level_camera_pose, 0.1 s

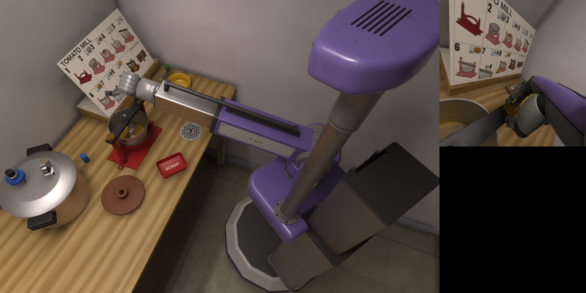R -325 866 800, -1 100 4, -14 -4 99, 19, tips 11 30 121, 27 63 123, 6 67 122, -8 29 64, -17 31 56. Base. Camera 1069, 1 84 54, 100 -2 0
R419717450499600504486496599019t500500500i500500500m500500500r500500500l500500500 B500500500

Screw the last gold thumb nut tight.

R419716450499600504484496599005t514534482i495481493m499483493r499500498l501500501
